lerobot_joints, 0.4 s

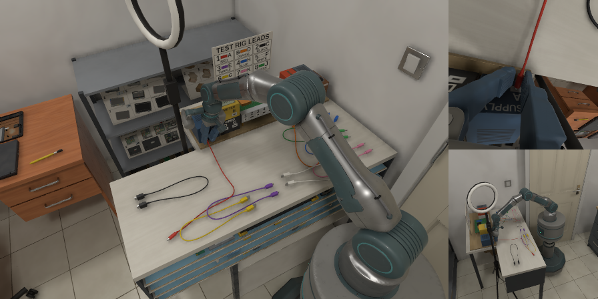R joints -1 48 73 11 49 6, 746 48 50, 18 15 -97, 19 96 18, 16. Torso joints 135. Base. Camera 21 463 873, 56 -39 -73, -62 -78 -6
{"j1.pos": -1.0, "j2.pos": 47.7, "j3.pos": 73.4, "j4.pos": 11.3, "j5.pos": 48.7, "j6.pos": 6.4, "grip.pos": 18, "t1.pos": 134.6, "forward.pos": 0.0, "left.pos": 0.0, "turn_left.pos": 0.0}

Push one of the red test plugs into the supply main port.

{"j1.pos": -2.1, "j2.pos": 43.6, "j3.pos": 84.4, "j4.pos": 10.9, "j5.pos": 33.8, "j6.pos": 7.1, "grip.pos": 18, "t1.pos": 134.6, "forward.pos": -0.1, "left.pos": 0.0, "turn_left.pos": 0.0}
